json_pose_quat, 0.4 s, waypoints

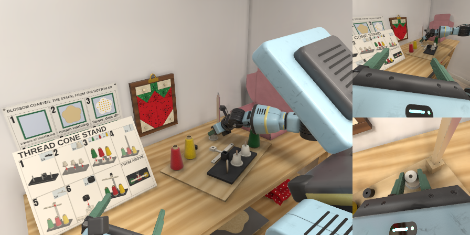R 861 -214 44, 77 1 -64, 1 -100 0, 33. L 405 425 266, 72 -69 -7, -68 -68 -27, 110. Base. Camera 25 543 633, 77 -49 -40, -56 -82 -8
{"right": {"position": [0.861, -0.214, 0.044], "rotation": [0.003, -0.905, -0.004, -0.425], "gripper": 0.033}, "left": {"position": [0.405, 0.425, 0.266], "rotation": [0.167, 0.633, -0.365, 0.661], "gripper": 0.110}, "base": [0.000, 0.000, 0.000]}

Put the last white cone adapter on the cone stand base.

{"right": {"position": [0.829, -0.203, 0.088], "rotation": [0.022, -0.904, -0.044, -0.424], "gripper": 0.000}, "left": {"position": [0.406, 0.425, 0.265]}}
